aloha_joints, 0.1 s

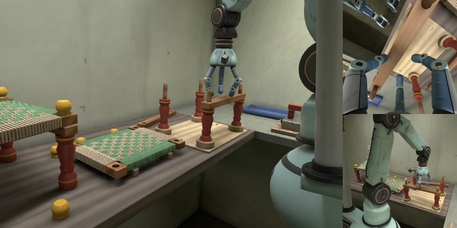R joints 14 4 124 2 45 -23, 332 -86 175, -4 -1 -100, 99 15 -4, 59, tips 0 -38 147, 32 19 146, -32 19 146. Torso joints 252. Base. Camera -198 674 322, 69 -68 -25, -69 -72 5
[0.238, 0.067, 2.171, 0.030, 0.786, -0.403, 0.42, 0.000, -0.038, 0.147, 0.032, 0.019, 0.146, -0.032, 0.019, 0.146, 0.252, 0.000, 0.000, 0.000]

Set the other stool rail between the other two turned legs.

[0.216, 0.122, 2.077, 0.036, 0.820, -0.403, 0.42, 0.000, -0.038, 0.147, 0.033, 0.020, 0.146, -0.033, 0.019, 0.146, 0.252, 0.000, 0.000, 0.000]
